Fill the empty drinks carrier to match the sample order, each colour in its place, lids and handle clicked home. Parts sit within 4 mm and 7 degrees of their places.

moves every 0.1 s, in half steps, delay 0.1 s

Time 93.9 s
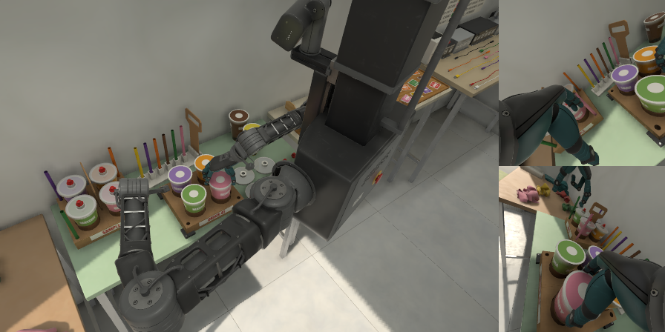C548 R485750455499600498400499501082t515500625i521599626m504595626r487592622e577713520 L424731415499600501549501413089t514505624i524402626m506401625r490460566e464664309

Rr501499500
R500498500
R499504498
R499508498t500535498m502485498r501496500
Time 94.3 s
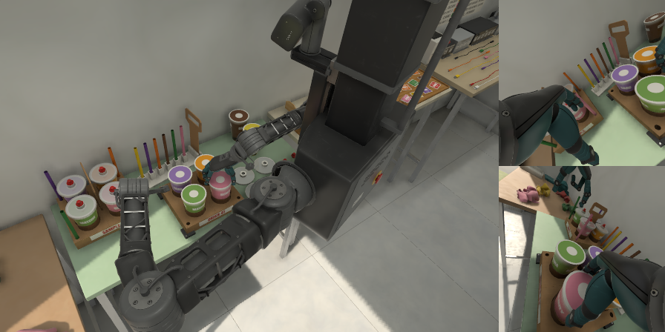C548 R485750455498600498400498501082t515500625i521599626m504595626r487593622e577713520 L424731415499600501549501413089t514505624i524402626m506401625r490460566e464664309

R499510498e498500501
R499510498e499498503
Rr500498500
R500504500t500527500i498487502m501489499r500499500
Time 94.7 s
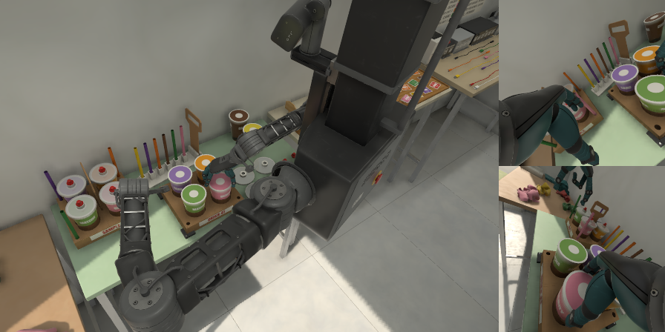C548 R485752455498600498400498501082t515499625i521599626m504595626r488592622e577713520 L424731415499600501549501413089t514505624i524402626m506401625r490460566e464664309

Rt500509501i499496501m500496500r500499500
R500504500t500499500i500501500m500501500r500501500
Rt500497500i500502499m500503500r500503500
Rt500496500m500505500r500505500
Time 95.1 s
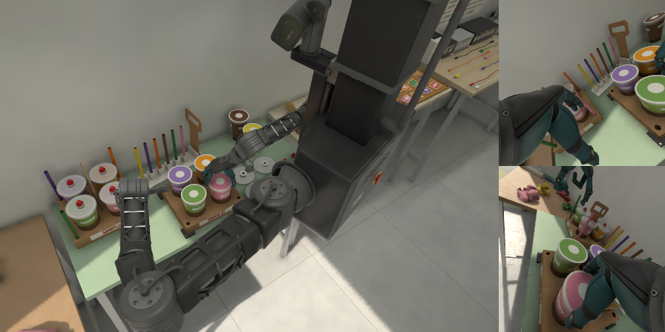C548 R484752455498600498400498501086t515497624i521600626m504596625r487593622e577713520 L423731415499600501549501413089t514505624i524402626m506401625r490460566e464664309

Rt501492499i500503499m500510500r500510500
Rt501493498i501506498
Rt501495498i501508497r500507500
Rt500499500i501507498r500504500
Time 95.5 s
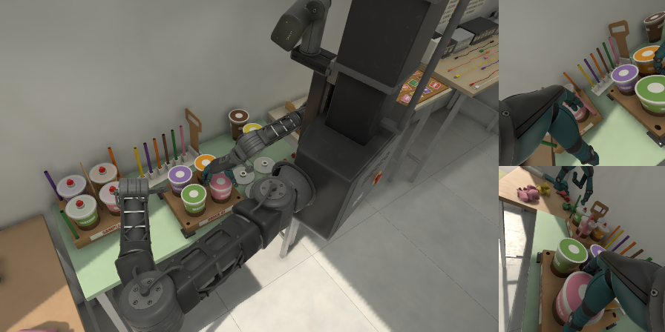C548 R484752455498600498400498501096t515487623i521602626m504606626r487603622e577713520 L423731415499600501549501413089t514505624i524402626m506401625r490460566e464664309

Ri500504499
Rt500501501
hold
hold
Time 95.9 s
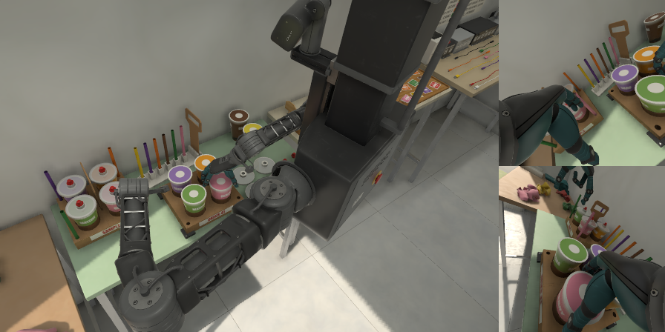C548 R484752455498600498400499501096t515487623i521605624m504606626r487607622e577713520 L423731415499600501549501413089t514505624i524402626m506401625r490460566e464664309

R500482500
R498464501
R498456501
R498460501
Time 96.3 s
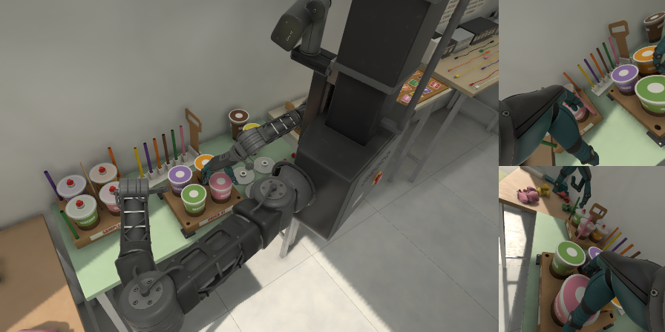C548 R484748455498600498400498501096t515488623i521605625m504606626r487607622e576712520 L423731415499600501549501413089t514505624i524402626m506401625r490460566e464664309

R499476498
hold
R500498500
hold
hold
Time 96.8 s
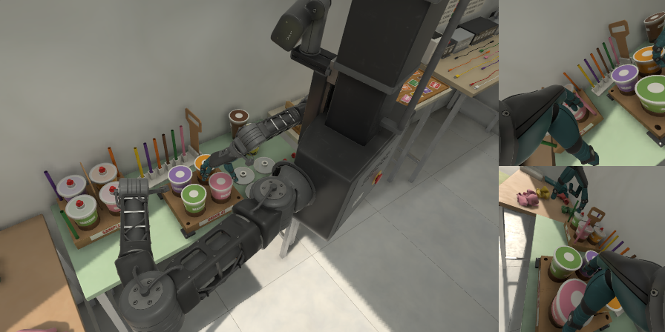C548 R484744455499600498400499501096t515488623i521605625m504606626r487607622e575711521 L423731415499600501549501413089t514505624i524402626m506401625r490460566e464664309

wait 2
Ri501501500r500492501
Ri502501500m501500500r501462496
Ri502501500m502500500r502438470
Rr502449450
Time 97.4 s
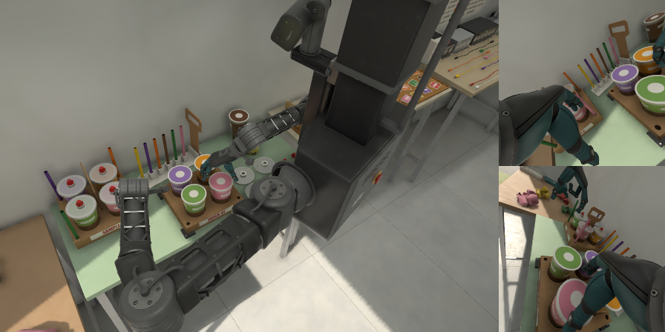C548 R484743455499600498400499501096t516488623i523606624m505606626r488578621e575710521 L423731415499600501549501413089t514505624i524402626m506401625r490460566e464664309

Ri501500500r502476456
hold
Rr501499493
Rr500500495
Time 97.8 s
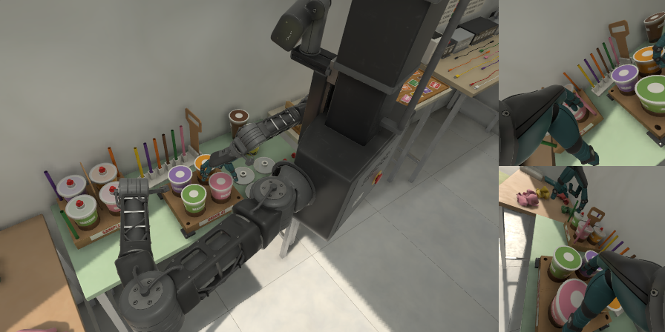C548 R484744455499600498400499501096t516488623i524606624m506606626r490540571e575710521 L423731415499600501549501413089t514505624i524402626m506401625r490460566e464664309

Rr500501496
R505498511t500517502i500486501m500488500
R516494528
R531492554t499514501i500488500m500489500
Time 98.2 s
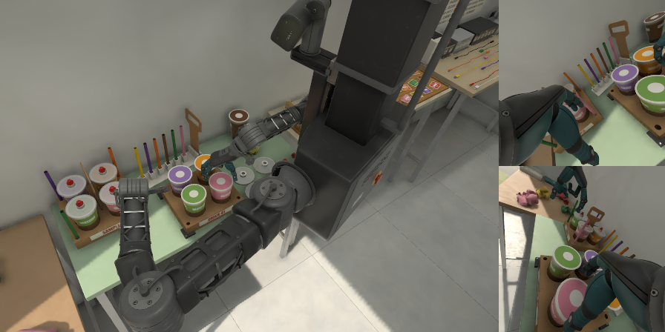C548 R485743456499600498400499501085t516497625i524596626m506599626r490540566e575710521 L423731415499600501549501413089t514505624i524402626m506401625r490460566e464664309

R546494578t499509500i500489500m500489500
R553504592t500510500i500488500m500488500e595466546
R555522596502500499500t500510500i500489500m500488500e599464540
R553544587t500508500i500495500m500494500e596472526
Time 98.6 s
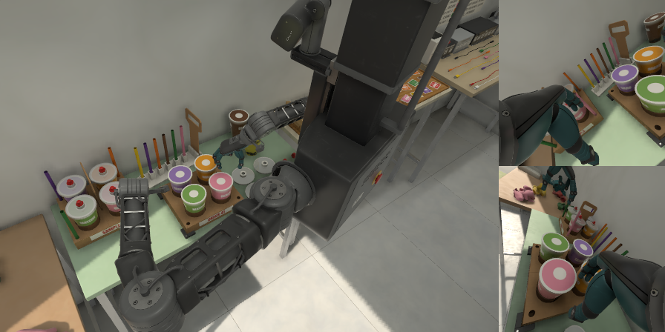C548 R494743472498600498400498501056t515511625i524581626m506584626r490540566e590706529 L424731415499600501549501413089t514505624i524402626m506401625r490460566e464664309

R548564577502500499500t500502500i500497500m500495500e587482512
R541582564t500502500m500496500
R533594553502500499500t500505499i500495499m500496499r500500499
R526586538t500501500i500499500m500499500r500499500
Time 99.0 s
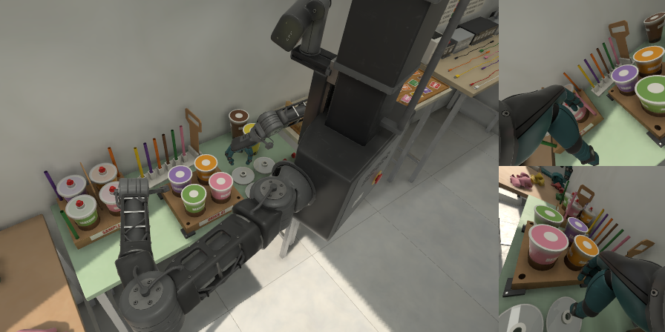C548 R503757488499600499400499501045t515517625i524577626m506577626r490540566e607701532 L423731415499600501549501413089t514505624i524402626m506401625r490460566e464664309

R517566525503500501500r500499500
R510542515t500498500r500500501
R504520507r500501500
Rm500499500
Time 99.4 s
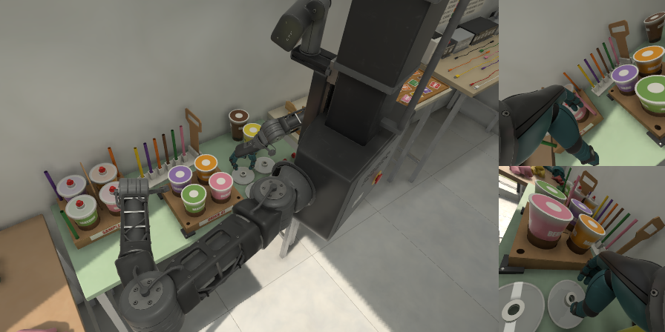C548 R506770493499600500400499501044t515517625i524576626m506577626r490540566e613703531 L423731415499600501549501413089t514505624i524402626m506401625r490460566e464664309

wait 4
R499498498
hold
hold
hold
R500512500t500504500i500498500m500498500
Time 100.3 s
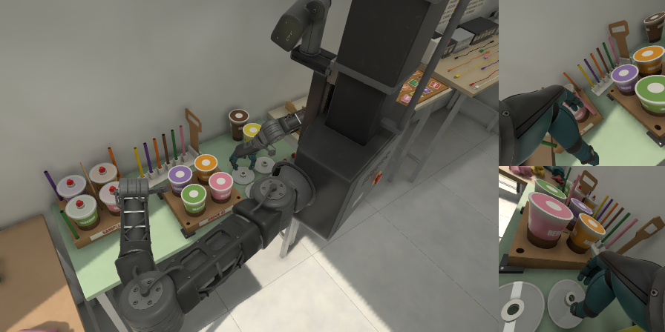C548 R505770493499600500400499501044t515517625i524576626m506576626r490541566e613704531 L423731415499600501549501413089t514505624i524402626m506401625r490460566e464664309

R500526500t501509499i500495500m500495499r500500498
R500538500t500504499i500498499m500498499r500499500
R500542500t500509499i500495499m500495499r500500498
R503536501t500508500i500490500m500490500r500500501
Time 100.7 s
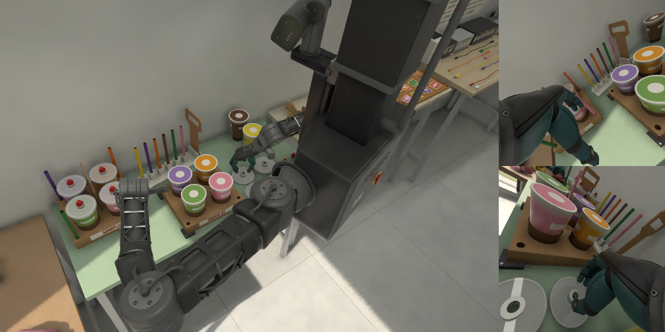C548 R505775493499600500400499501034t515523624i524572625m506573625r490540565e613705530 L423731415499600501549501413089t514505624i524402626m506401625r490460566e464664309

R502524499t500509501i500490501m500489501
R502512499t500500501i500495501m500496501
Rt501504498i499501499m500502499r500500499
Rt501507497m500502498r500500497
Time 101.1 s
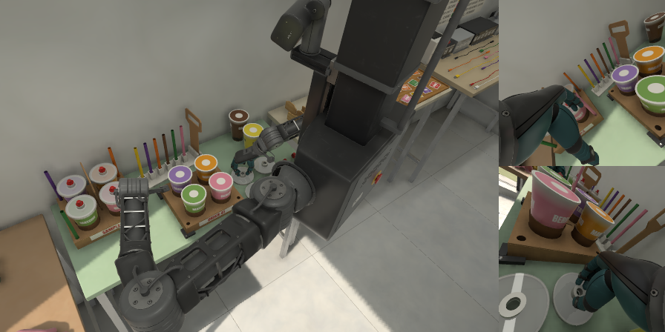C548 R505779493498600500400498501022t515528625i524565626m506565626r490540566e612707528 L423731415499600501549501413089t514505624i524402626m506401625r490460566e464664309

Rt501514497i499494498m500494498
Ri500491499m500492499r500500497
Rt501512498m500491499
Rt502514496i499491498r500501498
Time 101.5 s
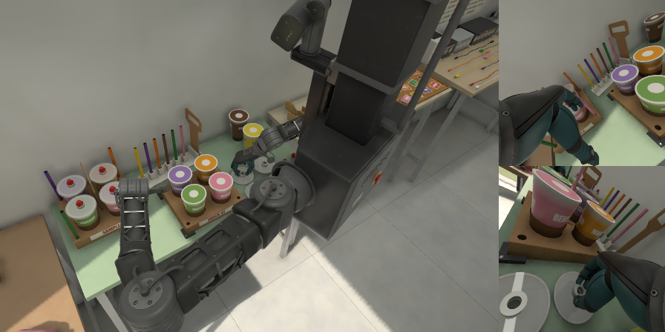C548 R505779493498600500400498501020t515530624i524565626m506565625r490540562e613707528 L423731415499600501549501413089t514505624i524402626m506401625r490460566e464664309

R502502499t502516495m500493497r500501498
R502484499t502517495m500492497r500501498
R500460500t502518494i498491497e500478513
R496428502t502519494i498490497m500491497r500501499
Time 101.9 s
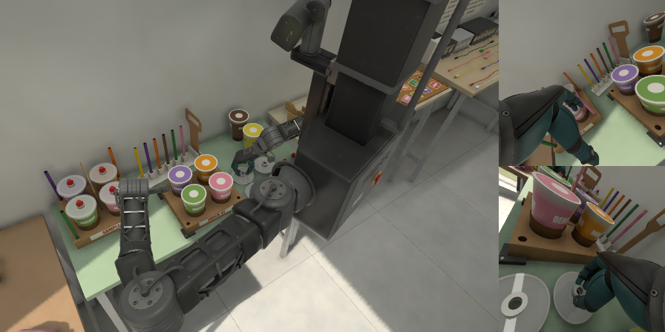C548 R505777493499600500400499501019t515530624i524565626m506564625r490542560e613707528 L423731415499600501549501413089t514505624i524402626m506401625r490460566e464664309

R496404502t503520493m500491496r500500499
R494394496t503521493i498489497m499490496r500500498
R486392494t503522492i498488496
R469398487t502523492m499489496r500501499
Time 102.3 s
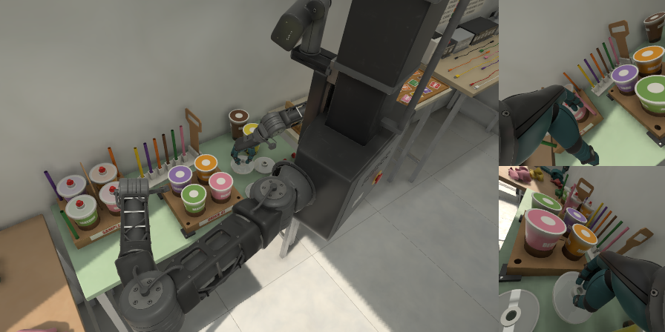C548 R505758492498600501400498501019t516531624i524565626m506564625r490542558e613700532 L424731415499600501549501413089t514505624i524402626m506401625r490460566e464664309

R453406479t503524491i498487495r500501499e442484514
R435424468t503525491i498486496e417494508
R418444463t503526490m500489495r500500499
R408466455
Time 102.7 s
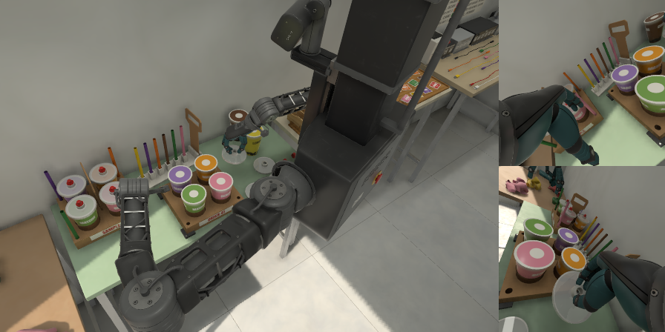C548 R495740487499600501400499501018t516531624i523564625m505563625r490543557e602697535 L424731415499600501549501413089t514505624i524402626m506401625r490460566e464664309

R402482453
R402496453
R402502453e400506461
R402504453e404502456
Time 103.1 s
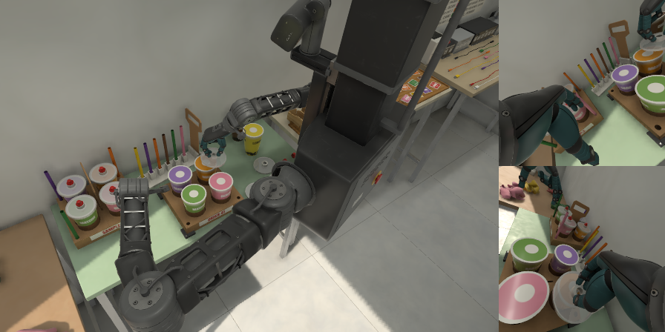C548 R475737477499600501400499501018t516531624i523564626m505563625r490543556e579700529 L423731415499600501549501413089t514505624i524402626m506401625r490460566e464664309

R402502453e406498451
R402502453t501511496i500494498m500494498r500501499
R409502456t500507498m500497500
R428504464t499489504i501502501m501505503r500497510
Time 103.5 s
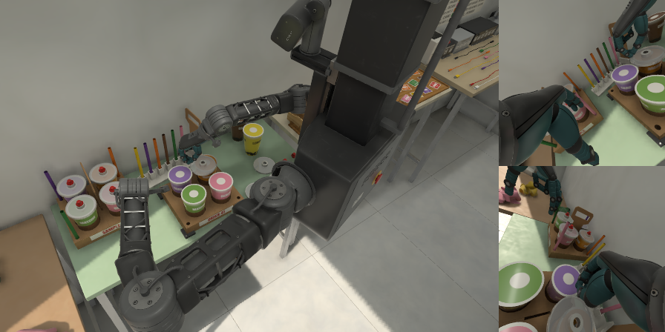C548 R455737467500600501400500501000t517548619i523556624m505553621r490543556e559700519 L423731415499600500549501413089t514505624i524402626m506401625r490460566e464664309

R450502476t498486505i501503502m501506504r500498508
R475502490
Rr500500503
Rm500501500
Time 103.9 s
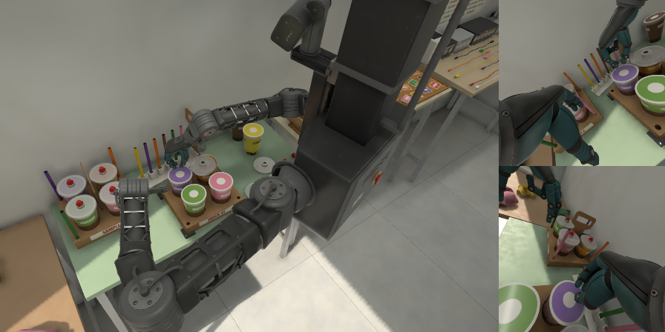C548 R446737463499600501400499501008t515536624i524559626m506559625r490541564e549699511 L423731415499600501549501413089t514505624i524402626m506401625r490460566e464664309

R500500500m500501500r500499502
R508498503t500487500i500512500m500513500
R521498510t500483500i500517500m500517500
R541496520
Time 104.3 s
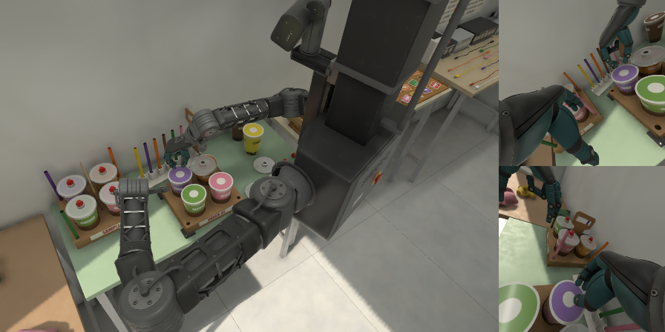C548 R447737463499600501400499501023t515528624i524566626m506567625r490540566e550699511 L423731415499600501549501413089t514505624i524402626m506401625r490460566e464664309

R558494531
R570492536
R571492538
R560494530
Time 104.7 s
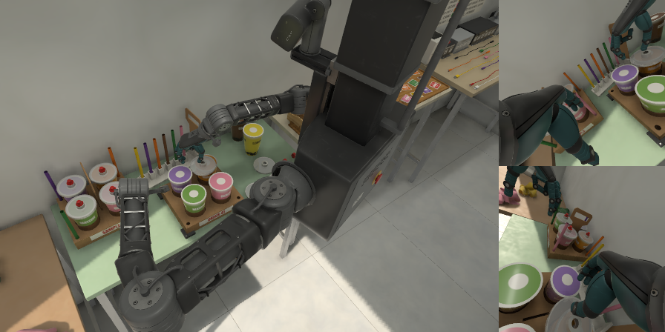C548 R459736470498600501400498501043t515518624i524576626m506576625r490540566e559701519 L423731415499600501549501413089t514505624i524402626m506401625r490460566e464664309

R542496521
R524498512 L499500498
hold
R503500501
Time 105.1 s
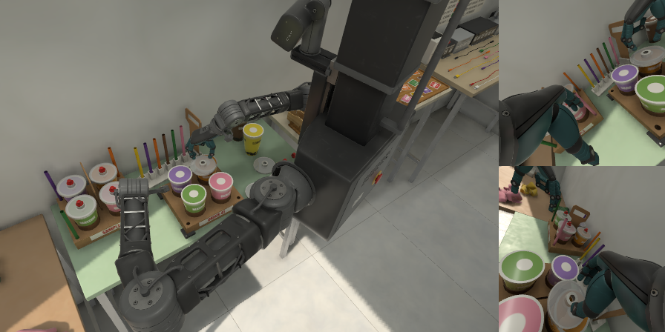C548 R467735474499600501400499501044t515518624i524576626m506576625r490540566e569701525 L423731415499600501549501413089t514505624i524402626m506401625r490460566e464664309

hold
hold
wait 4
R501522502t500502500i500498500m500499500e505502502
R499542503t501507499i499496499m500497499r500500499
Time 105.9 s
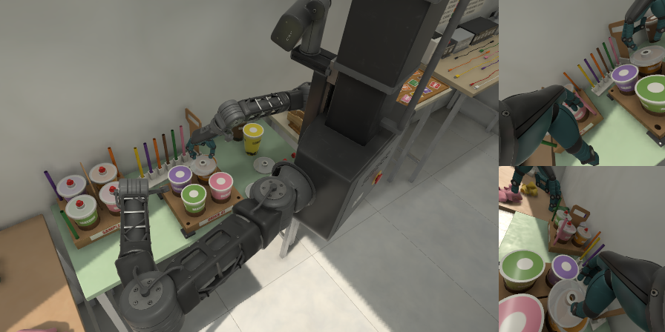C548 R467735474499600501400499501043t515518624i524576626m506576625r490540566e569701524 L423731415499600501549501413089t514505624i524402626m506401625r490460566e464664309

R501550502t500505500i500494500m500495500r500501500
R499540498t500511500i500488500m500488500r500500501
R500524500t500509501i500488500m500489501r500500501
R500510500t500509500i500494499m500489500
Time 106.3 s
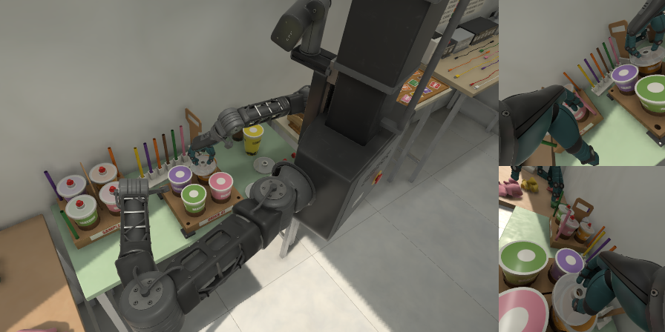C548 R467744474499600501400499501025t515527624i524566626m506567625r490540566e570703524 L423731415499600501549501413089t514505624i524402626m506401625r490460566e464664309

Rt500501499m500499499
Rt501511496i499494498m500496497r500500498
Rt502520493i498489497m499492495r500500497
Rt502520493i498489497m499491496r500500497
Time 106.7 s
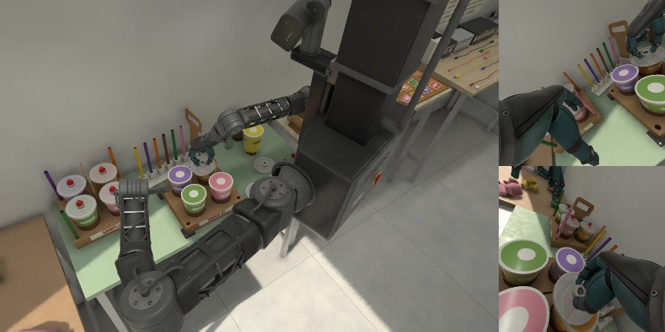C548 R467745474499600501400499501020t515529624i524564625m506564625r490540565e570704523 L423731415499600501549501413089t514505624i524402626m506401625r490460566e464664309

Rt502520494i498488497m500490497r500500497
R500498500r500500497
R499484498t503520493i498488496m500490496r500500497
R491468496t503521493i498488496r500500497
R464466482t503522493r500501497
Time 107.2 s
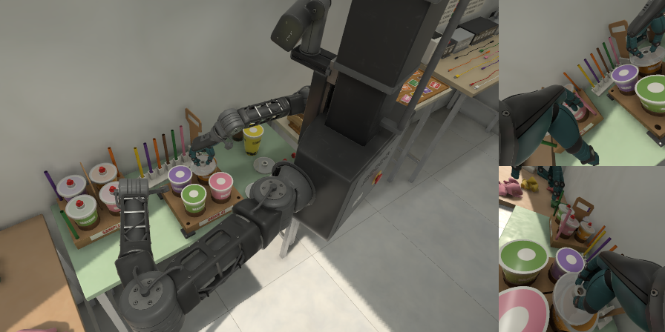C548 R467744474499600501400499501019t515529624i524563626m506564625r490540561e570704523 L423731415499600501549501413089t514505624i524402626m506401625r490460566e464664309

R436476467t503523492i498488496r500501497
R421486455
R422492456t503524492i498487496m500490496r500501498e426484455
R438494466
